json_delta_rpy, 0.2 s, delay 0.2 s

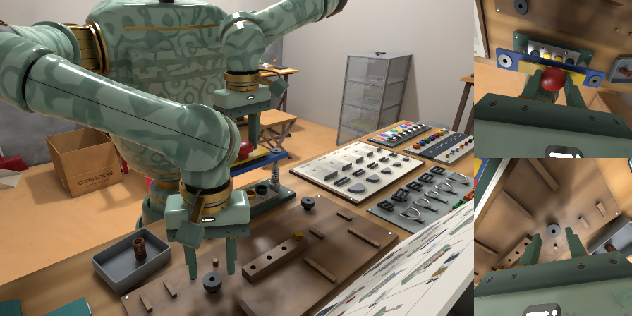R 562 -207 858, -2 0 -100, -54 -84 1, 46. L 410 -17 956, 0 0 -100, -2 -100 0, 42. Base. Camera 857 -382 1199, -71 55 -43, 62 78 -2

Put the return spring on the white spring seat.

{"left": {"position": {"x": -0.4, "y": -0.4, "z": -9.5}, "grip": 0.30}}
